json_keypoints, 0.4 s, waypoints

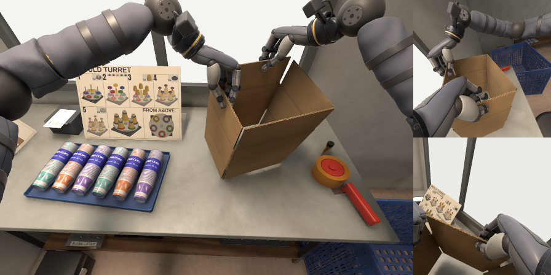R 669 -124 1142, 4 43 -90, 90 38 22, 0, tips 16 38 124, 21 51 125, 4 50 125, -12 50 121, -28 50 109. L 520 -20 1116, -29 -16 -94, -37 93 -4, 0, tips 16 -37 124, 27 -50 125, 3 -50 126, -13 -50 121, -29 -49 109. Base. Head 4 46. Camera 131 5 1392, 70 4 -72, 6 -100 0
{"right": {"points": [664.0, -176.0, 1250.2, 660.0, -128.1, 1139.9, 678.0, -120.5, 1144.3], "thumb": [15.6, 37.7, 123.8], "index": [20.7, 50.7, 124.8], "middle": [3.7, 50.3, 124.9], "ring": [-12.3, 50.0, 121.3], "little": [-27.8, 49.8, 108.9]}, "left": {"points": [555.1, -0.6, 1228.9, 516.4, -10.5, 1115.3, 523.9, -29.0, 1116.1], "thumb": [15.7, -37.3, 124.5], "index": [27.1, -49.9, 125.1], "middle": [3.4, -50.0, 125.6], "ring": [-12.5, -50.1, 121.4], "little": [-28.7, -49.0, 109.3]}, "base": [0.0, 0.0, 0.000], "head": [0.062, 0.800]}

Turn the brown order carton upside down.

{"right": {"points": [697.2, -153.2, 1214.2, 667.2, -112.1, 1105.1, 685.1, -103.1, 1105.4], "thumb": [18.5, 63.7, 111.8], "index": [20.0, 38.3, 119.7], "middle": [4.9, 42.1, 121.0], "ring": [-11.6, 46.5, 119.7], "little": [-28.0, 49.3, 109.1]}, "left": {"points": [571.5, 12.0, 1206.2, 512.0, -7.9, 1103.4, 521.0, -25.8, 1103.6], "thumb": [16.2, -65.6, 111.3], "index": [19.9, -39.5, 120.1], "middle": [4.4, -44.9, 122.2], "ring": [-12.0, -48.1, 120.7], "little": [-27.7, -47.0, 108.3]}}
